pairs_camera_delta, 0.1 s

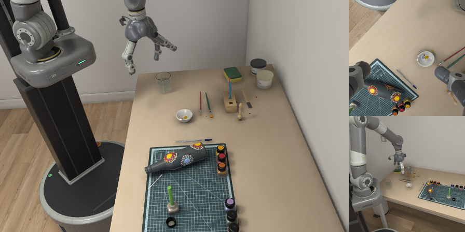R -109 -207 1175, 9 75 65, 71 -51 49, 96, tips 0 -67 176, 30 123 159, 0 53 178, -30 123 159. Camera 893, -9 -76 -65

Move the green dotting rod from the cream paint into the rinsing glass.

position x=+9 y=+40 z=-34 rotation rx=-0.4 ry=+0.2 rz=-0.1 grip=-19 thumb thumb_x=+0 thumb_y=+9 thumb_z=+0 index index_x=+0 index_y=+2 index_z=-2 middle middle_x=+0 middle_y=-12 middle_z=+0 ring ring_x=+0 ring_y=+2 ring_z=-2
